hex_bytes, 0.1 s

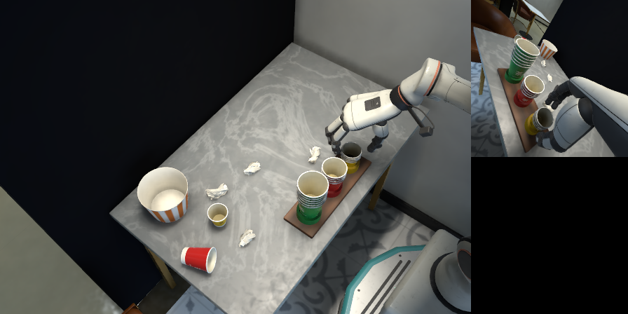R 263 1043 738, -4 100 3, -100 -4 8, 72, tips 21 20 177, 34 113 178, 9 113 178, -14 58 92, -30 56 84. Base. Camera 1152, -6 82 57, 100 7 0

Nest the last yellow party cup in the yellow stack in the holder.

7F98167E58027FF82B76C800800800800800800800800800800800800800800800800800800
